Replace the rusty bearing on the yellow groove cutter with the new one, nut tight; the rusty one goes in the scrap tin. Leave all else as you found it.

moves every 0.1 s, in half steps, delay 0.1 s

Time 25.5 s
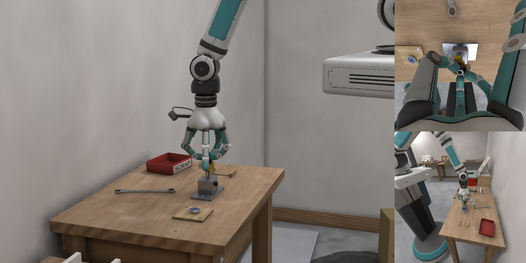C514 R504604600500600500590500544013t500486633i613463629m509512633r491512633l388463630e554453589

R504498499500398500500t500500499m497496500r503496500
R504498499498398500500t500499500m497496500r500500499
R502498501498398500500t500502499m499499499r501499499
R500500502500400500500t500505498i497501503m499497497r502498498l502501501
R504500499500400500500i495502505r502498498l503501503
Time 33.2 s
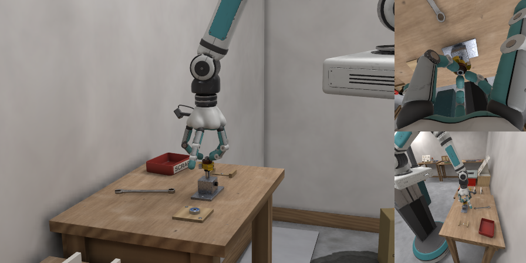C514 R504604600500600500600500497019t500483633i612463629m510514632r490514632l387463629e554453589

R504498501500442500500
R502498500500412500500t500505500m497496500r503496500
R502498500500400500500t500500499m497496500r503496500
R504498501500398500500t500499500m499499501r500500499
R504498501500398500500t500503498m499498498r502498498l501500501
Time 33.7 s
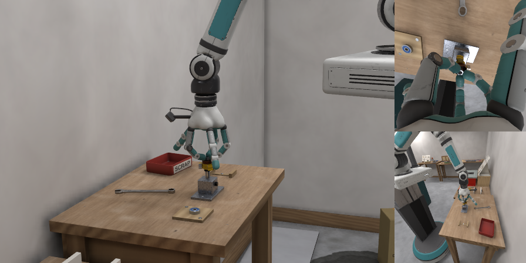C514 R504604600500600500577500564010t500487633i612463629m507510633r492510634l387463629e554453589

R502500500500398500500t500506496i497501503m498497496r503497496l505502504
R502500500500398500500t500508495i494502506m498496495r504496496l506502505
R502500500500398500500t500503498i493502506m499498498r503498498l506502505
R502498501500398500500l505501504
R502498501498398500500t500503498i497501502m499497498l505501504
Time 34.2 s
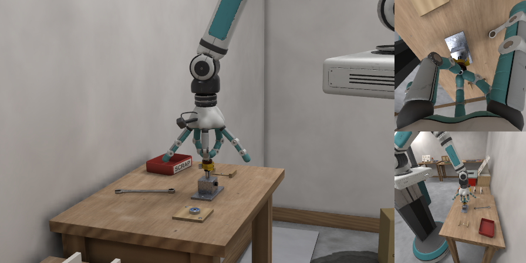C514 R504604600500600500489500599009t500488632i607465635m507510632r492510632l393465634e554453588

R502500501498398500500i497501502l505502504
R502500501500398500500i497501502l505502504
R502500501500398500500i496502503l505502503
R502500500500396500500
R502500501500396500500i496502502
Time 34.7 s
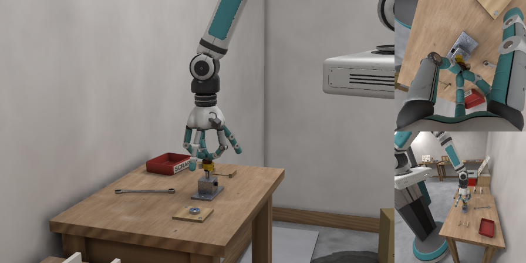C514 R504604600500600500411500546009t500488632i602467638m508510632r492510632l400468639e554453589

R502500501500398500500
R502500501500398500500
R504500501500398500500t500504498i499500501m498497498l501500501
R504500501500398500500t500505497i498500502m497497497l502500501
R502500501500398500500i497501502m497496497r502497497l503501502
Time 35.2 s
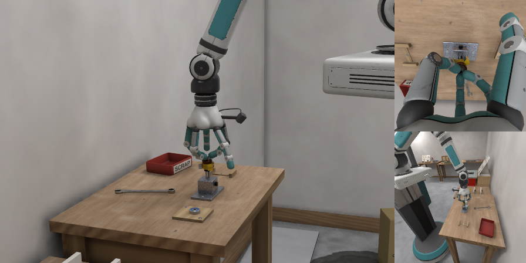C514 R504603600500600500412500452009t500488632i599468640m508510632r493510632l402468640e554453589

R502500501500398500500i495501503r503496497l504501503
R502500501500398500500t500506496i496502502m496495496r503495496l504502503
R502500501500398500500i495502503m496494496l505502503
R502500501498398500500
R502500501498396500500
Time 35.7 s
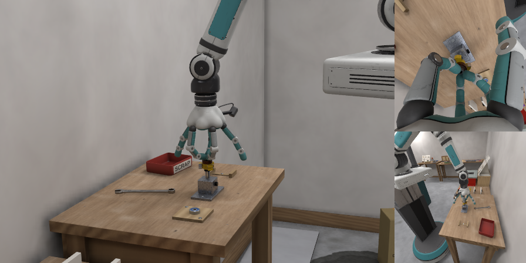C514 R504603600500600500491500400009t500488632i593470643m508511632r493510632l407470644e554453589

R502500501500396500500i497501501l503501501
R502500501500398502500
R502500501500398502500
R502500501500398500500
R502500501500426500500
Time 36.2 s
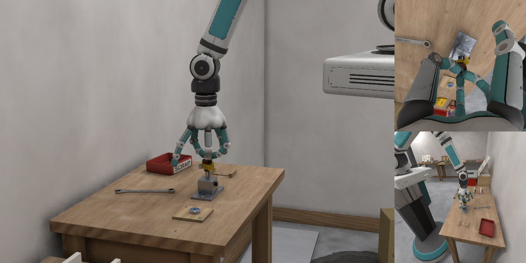C514 R504603600500600500578500438009t500488632i589471645m508511632r492510632l411471645e554453589

R502500501500468500500
R502500501500492500500
hold
R502498501500500500500
hold
hold
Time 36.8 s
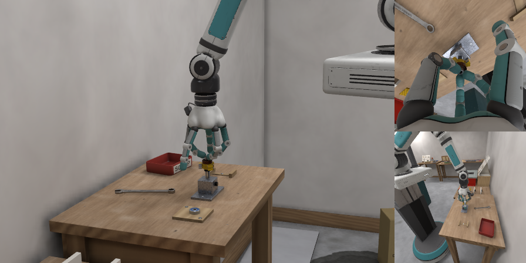C514 R504603600501600500591499459009t500488632i589471645m507511632r492510632l411471645e554453588

hold
hold
R502498501500500500500
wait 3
R502500501500508502500t500503498m498496497r503497498
R502502501500520502500t500501499m499499499r501499499
R502502501500554500500t500499500m500501500r499500500
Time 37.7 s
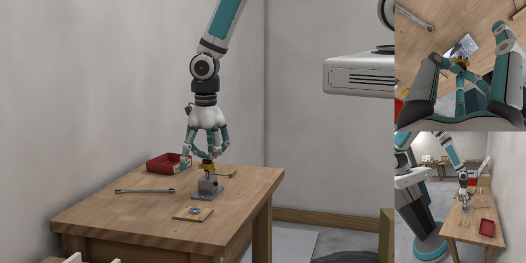C514 R504603600500600500589500454009t500488632i589471645m508510632r492510632l411471645e554453588

R502502501500588500500r499501500
R502500501500602500500t500498500m501501500r499501500
R502500500500604500500t500498500m501502500r499501500
R502500500500604500500t500496500m502503500r498503500
R504498499500604500500m502503500r497503500
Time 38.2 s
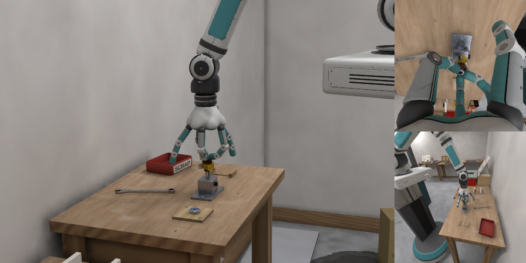C514 R504604600500600500517500401014t500486632i589471645m509513632r491512632l411471645e554453589

R504498501500604500500i504499498r498502500l496499498
R502498501500604500500i514495492m500501500r500501500l486495492
R502498501500604500500t500499500i516495491l484495491
R502498500500602500500i513496492l485495490
R504498499500602500500i511496492l489496491
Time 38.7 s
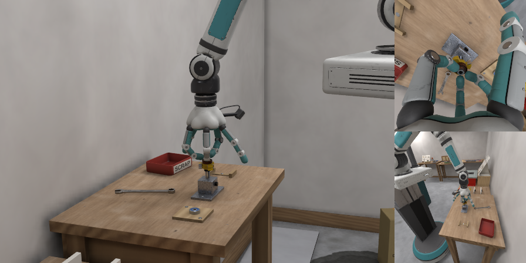C514 R504604600500600500426500432019t500483632i604467637m510515632r490514632l396466637e554453589

R504498499502604500500i508497493l492497493
R502498501502604500500i506498494l494498495
R502498501500602500500i503499497
R502498501500602502500i504499496
R502498500500604502500i504499496
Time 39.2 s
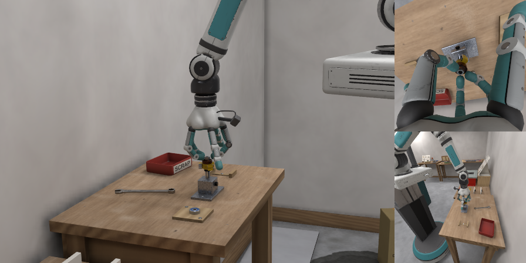C514 R504604600500600500401500515019t500483632i609465633m510515632r490514632l387463629e554453589

R502498500500604500500
R502498500500602500500i504499496
R504498501500602500500i504499496
R504498501500604500500
R502498501500604502500
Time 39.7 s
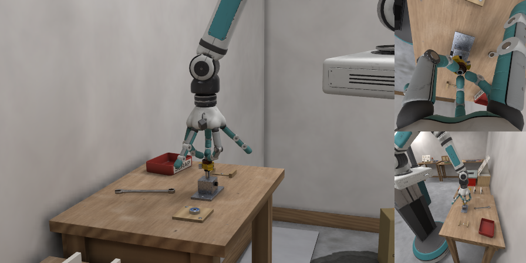C514 R504604600501600500468500595019t500483632i610465632m510515632r490514632l387463629e554453589

R502498500500602502500
R504498499500602500500
R504498499500604500500
R502498501500604500500
R502498501500602500500
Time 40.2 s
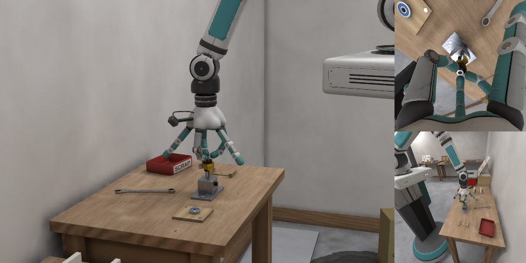C514 R504604600500600500553500585019t500483632i610465632m510515632r490514632l387463629e554453589

R502498500500602500500
R504498499500604502500
R504498499500604502500
R502498501500576500500
R502498501500532500500
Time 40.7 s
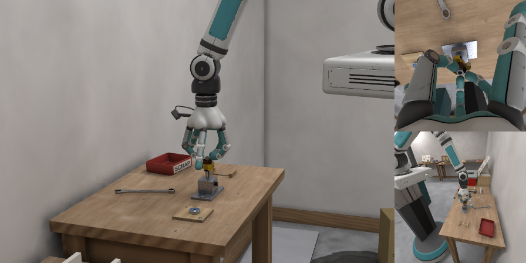C514 R504604600500600500600500500019t500483632i610465632m510515632r490514632l387463629e554453589

hold
R502498500
Ri503499497m501500500
R502498500500492500500t500503500m499497500r502497500
R504498499500482500500t500505500m498496500r503496500
R504498501500456500500
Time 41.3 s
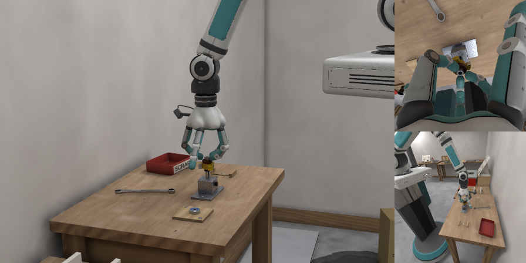C514 R504604600500600500600500502017t500484632i610465632m510514632r491513632l387463629e554453589

R502498501500422500500t500505500m497496500r503496500
R502498501500404500500t500499500m497496500r500499500
R502498500500400500500t500501499m500499499r501499498
R502498500500398500500t500503497i501499499m499498497r503497496l502501502
R502498500498396500500t500507495i498500502m498496495r505496495l505502505
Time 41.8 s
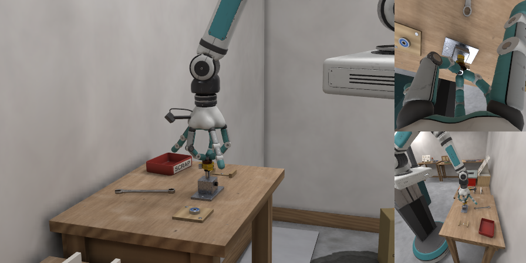C514 R504604600500600500576500565011t500486633i610465632m507510633r491511633l387463629e554453588

R502498501498398500500i495501504m497496496r505495496l506502505
R502498501500398500500i493502506l506502505
R502498501500398500500i494502505m497497498l506502505
R502500501500398500500i494502505l506502505
R502500501500398500500l506502505
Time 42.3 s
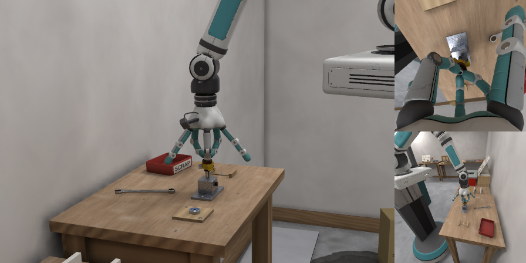C514 R504604600500600500487500599009t500488632i604466637m507510631r492510632l394466635e554453588

R502500501498398500500
R502500501498398500500
R502500501500398500500
R502500501500396502500
R502500501500396500500
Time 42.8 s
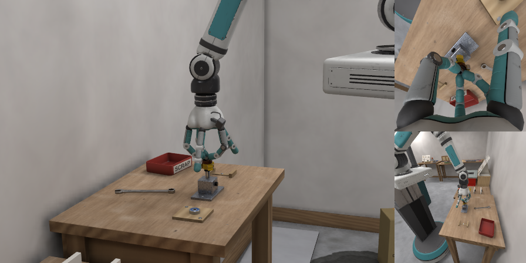C514 R504604600500600500407500536009t500487632i600467640m507509631r492510632l400468640e554453589

R502500501500398500500
R502500501500398500500
R502500501500398500500
R502500501500398500500
R502500501500398500500
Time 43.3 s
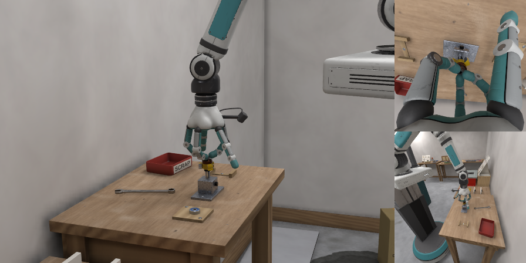C514 R504604600500600500419500442009t500487632i600467640m508510631r492510632l400468640e554453588

R502500501500398500500
R502500501500398500500
R500500502500398500500
R500500502500398500500
R502500501498398500500
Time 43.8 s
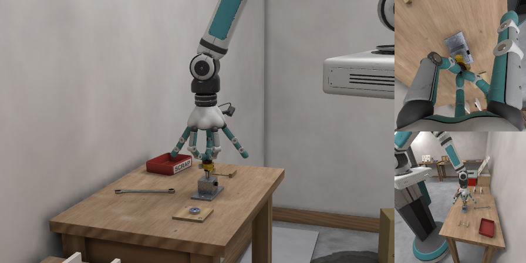C514 R504604600500600500493500400009t500488632i600467640m508510631r492510632l400468640e554453588

R502500501498398500500
R502500501500398500500
R502500500500396502500
R502500500500410502500
R502500501500450500500
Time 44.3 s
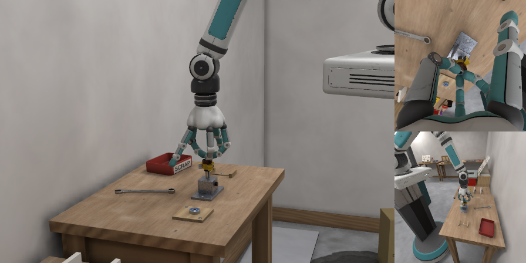C514 R504603600500600500584500446009t500488632i600467640m507510632r492510632l400468640e554453589

hold
hold
R502498501500500500500
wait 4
Rr506496495
hold
hold
hold
R502500501500506500500t500503498m498498499r503497498
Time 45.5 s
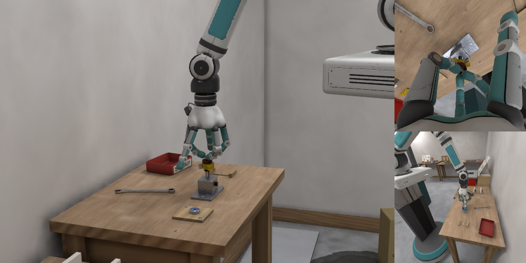C514 R504603600500600500591500459009t500488632i600467640m507510632r492510632l400468640e554453589

R502500501500518502500t500501500m500499500r501499500
R502500501500552502500t500499500m500501500r499500500
R502502501500586500500m500501500r499501500
R502502500500602500500t500498500m500502500
R502500500500604500500t500498500m501502500r499501500
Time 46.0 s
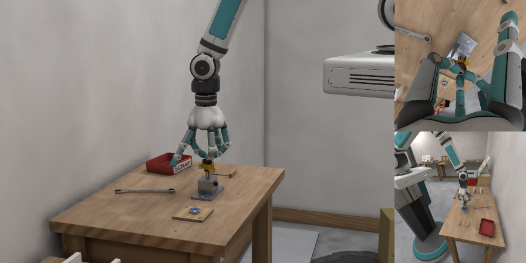C514 R504604600500600500562500421012t500487632i600467640m508511632r491512633l400468640e554453589

R502498500500604500500t500497500m501503500r498502500
R502498500500604500500m501503500
R504498499500604500500t500498500i501500499m501502500l499500499
R504498501500602500500i506498495m501500500l494498495
R502498501500602500500t500499501i507498494
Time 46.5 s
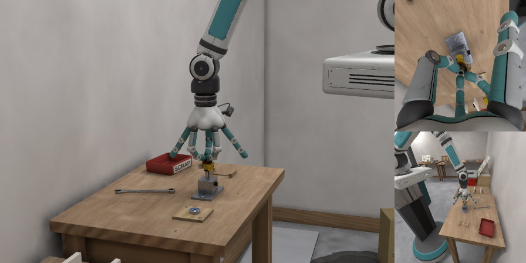C514 R504604600500600500467500405018t500484632i600467640m509514632r490514633l400468640e554453589

R502498501500604500500i509497492l491497493
R502498500500604500500i508497493m500500501l491497493
R504498499500604500500t500499500
R504498499500602500500i504499497l496499496
R502498501500602500500
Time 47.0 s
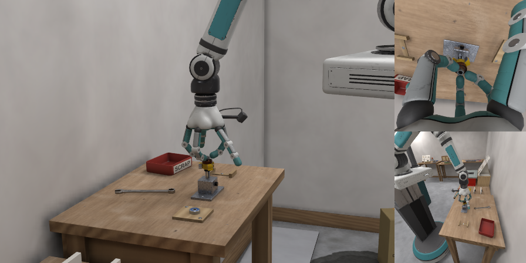C514 R504604600500600500403500476019t500483633i611464630m510514633r489514633l389464631e554453589

R502498501500604500500l497499497
R502500501500604500500l498499497
R504498499500602500500
R504498499500602500500l496499496
R502498500500604500500l496499496
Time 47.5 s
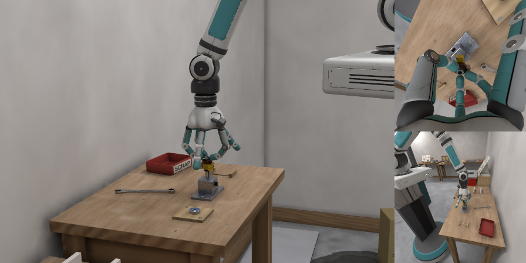C514 R504604600500600500426500568019t500482633i613464629m510514633r489514633l391465633e554453589

R502498501500604500500l496499496
R502498501500602500500l496498496
R504498501500602500500
R504498499500604500500
R502498500502604501500l498499498
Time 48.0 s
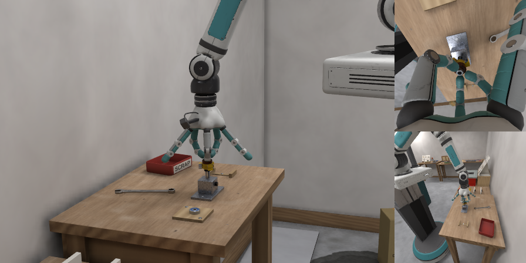C514 R504604600500600499506501600019t500482633i613464629m510514633r489514633l389464631e554453589

R502498500502602500500
R502498500500602500500
R502498501500604500500
R504498501500604500500
R504498501500602502500
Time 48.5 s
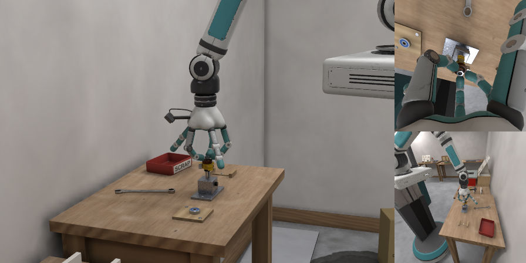C514 R504604600500600500592500540019t500482633i613464629m510514633r489514633l387463629e554453589

R502498500500574502500
R502498500500534500500
hold
hold
R502498501500488500500t500502500m499498500r502498500
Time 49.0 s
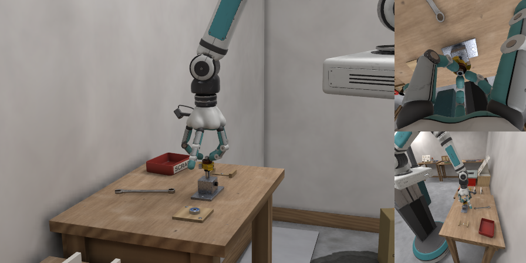C514 R504604600500600500600500497019t500482633i613464629m510514633r489514633l387463629e554453589

R504498501500472500500t500505500m497496500r503496500
R504498499500440500500m497496500r503496500
R502498500500412500500t500505500m497495500r503496500
R502498501500400500500t500501500m498497500r500500499
R502498501500398500500t500502498m499498497r502498497l501501501
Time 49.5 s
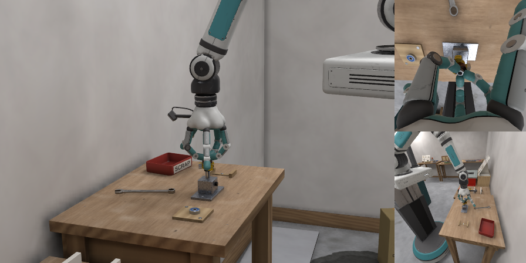C514 R504604600500600500588500548011t500487633i613464629m507510634r491511634l387463629e554453589

R504498499498398500500t500505495i497501503m498496495r504496495l504502504
R504498499498398500500t500507494i494502506m497495494r505494495l507502506
R504498501500398500500i493502506m497495496r504495496l506502505
R504496501500398502500t500506496i493502506l506502505
R504496501500398500500i494502505m496497497l506502505
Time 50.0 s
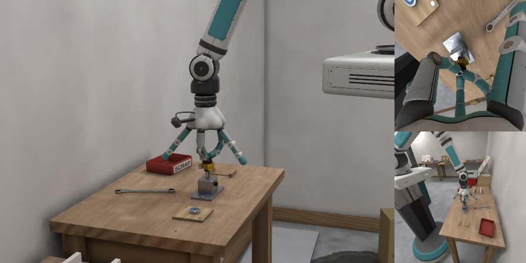C514 R504604600500600500519500598009t500487632i608465634m507509632r493511632l392465634e554453589

R504496501500398500500i494502505r502495497l506502505
R502498501498398500500l506502504
R502498501498398500500
R502498501500398500500
R502496501500396500500l504501502
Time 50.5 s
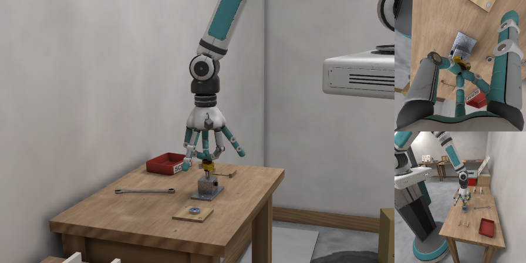C514 R504604600500600500429500570009t500487632i601467639m507510632r492510632l401468640e554453589

R502496501500396500500l505502503
R503498503500398502500l506502503
R503498503500398502500
R502498501500398500500l504501502
R500498502500398500500m497495496l504501502
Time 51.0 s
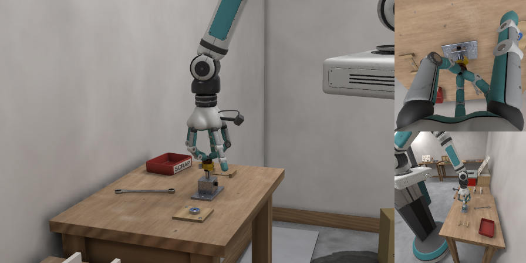C514 R504604600500600500402500479009t500488632i600467640m507510632r492511632l407470643e554453588

R500498502498398500500
R500498502498398500500
R500498502500398500500
R500498502500398502500
R500496502500398502500
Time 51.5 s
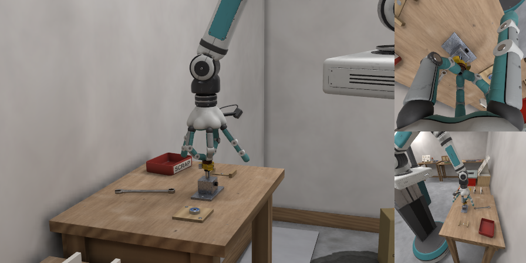C514 R504604600501600500463500407009t500488632i600467640m507510632r492511632l411471645e554453589

R500496502500398500500
R500498500500398500500
R500498500500398500500
R502498500500398500500
R502498500498398500500
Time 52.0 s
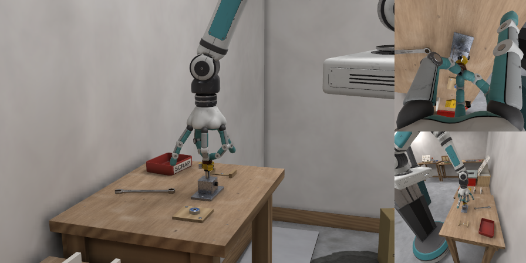C514 R504604600501600500564500423009t500488632i600467640m507510632r492511632l411471645e554453588

R502498500498424500500
R502498500500466502500
hold
Rm496496497r502494496
hold
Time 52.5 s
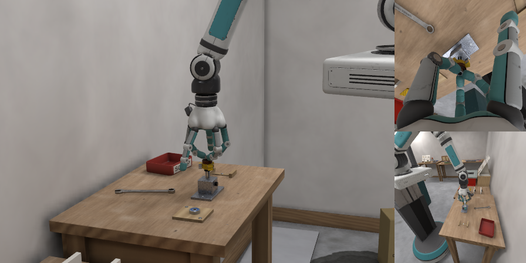C514 R504604600500600500591500459009t500488632i600467640m507510632r492511632l411471645e554453589

R502498500500504500500t500503498m498498498r501497498
R502498500500510500500t500499500m501500500r501500500
R502498500500538500500r500501500
R502498500500576500500t500499500m501501500r499501500
R502498501500596500500t500499500
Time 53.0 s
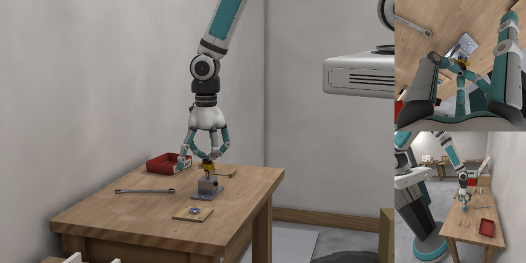C514 R504604600500600500574500433012t500486632i600467640m509510633r492512633l411471645e554453588

R502498501500602500500t500498499m500502499r498501499
R502498500500604500500t500497500m501503499r498502500
R502498500500604500500t500498500r498502500
R502498501500604500500i502499499r499501500l497499499
R502498501500604500500i507498495l487496493
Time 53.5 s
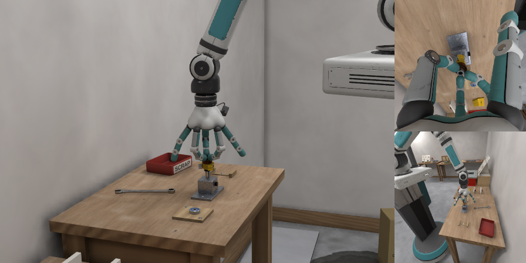C514 R504604600500600500485500401018t500484632i601467639m510513632r490514633l410471645e554453589

R504498501500602500500t500499500i506498495l485495491
R504498499500602500500i504499496l488496492
R502498500500604500500i504499497l491497493
R502498500500604500500i510497491l491497492
R502498501500602500500l492498493
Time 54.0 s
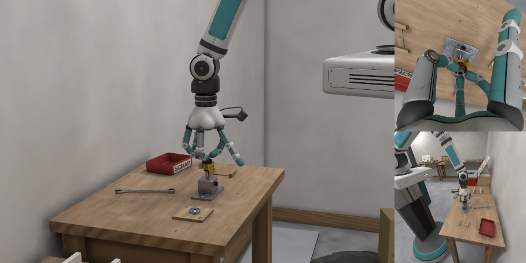C514 R504604600500600500409500459019t500483632i606466636m510514632r490514632l393465634e554453589

R504498501500602500500i507497493
R504498501500604500500i504498496
R502498500500604500500i502499498
R502498500500602500500
R502498500500602500500i504499496
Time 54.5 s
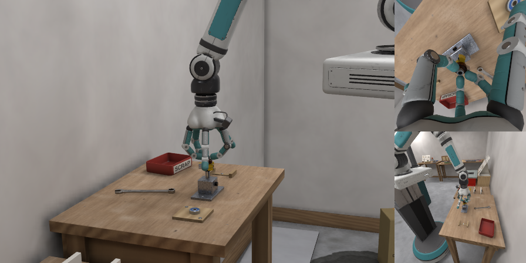C514 R504604600500600500415500553019t500483632i609464632m510514632r490514632l388464629e554453589

R504498501500604500500
R504498501500604500500
R502498501500602500500
R502498500500602502500
R502498500500604502500
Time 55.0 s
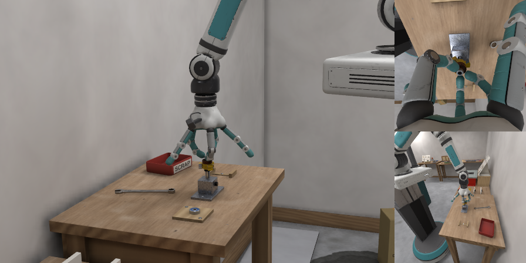C514 R504604600500600500489500599019t500483632i610464632m510514632r490514632l388464629e554453589

R504498499500604500500
R502498501500602500500
R502498501500602500500
R502498501500604500500
R504498499500604500500
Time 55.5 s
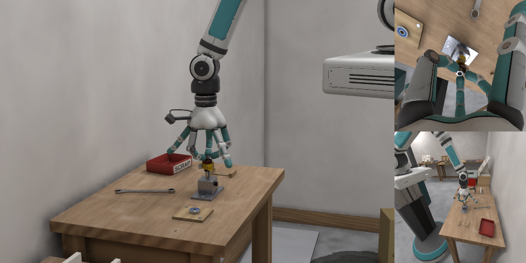C514 R504604600500600500583500556019t500483632i610464632m510514632r490514632l388464629e554453589

R504498499500602500500
R502498500500590500500
R502498501500550500500
R502498501500514500500
hold
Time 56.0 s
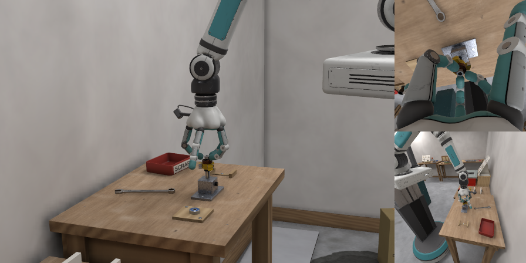C514 R504604600500600500600500497019t500483632i610464632m510514632r490514632l388464629e554453589

hold
R504498499500488500500t500502500i503499497m499499500r501498500
R504498499500472500500t500504500m497497500r503496500
R504496499500442500500t500504501
R502496500500412502500t500504500m497497500r503496500
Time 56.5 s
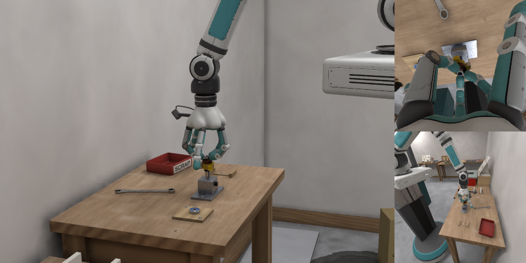C514 R504604600500600500598500521013t500486632i610464632m509512632r492512633l388464629e554453589

R502498501500400502500t500505500m497496500r500501500
R502498501500398500500t500502498m499499499r502498498
R502498501500398500500t500504496i500500499m499497497r503496496l504501503
R504498499500398500500t500506494i497501503m498496495r505493494l506502505
R504498501500398500500i494502505r504494495l506502505
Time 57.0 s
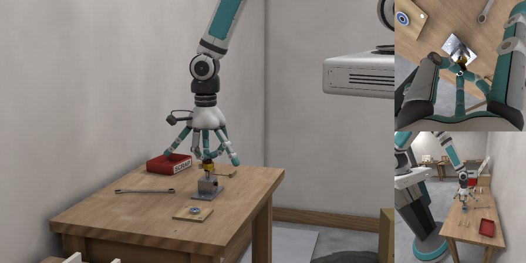C514 R504604600500600500537500593010t500487632i608465634m507510632r492511632l391465632e554453588

R504498501500398500500i494502504m497496497l506502505
R502496501500398500500i495502504l506502505
R502496501498398500500i495502504m497497498l506502504
R502498501498398500500i494502504l506502504
R502496501500398500500i497501502l507502504
